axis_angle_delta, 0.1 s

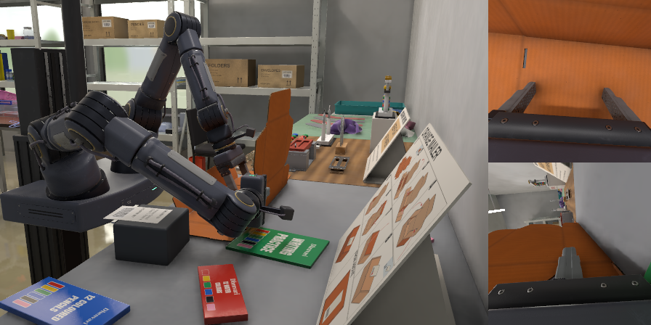R 590 -124 890, 0 100 -10, 0 -10 -100, 0. L 484 35 838, 42 -1 -91, -1 -100 0, 110. Base. Camera 837 -1050 1195, -30 92 -24, 95 31 1

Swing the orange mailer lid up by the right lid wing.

right position: -2.3 0.0 -0.1; rotation: -0.99 0.06 0.12 4.8
left position: -0.2 0.1 -0.7; rotation: 0.21 0.92 0.33 0.8; gripper: 11.0
base: 0.0 0.0 0.0
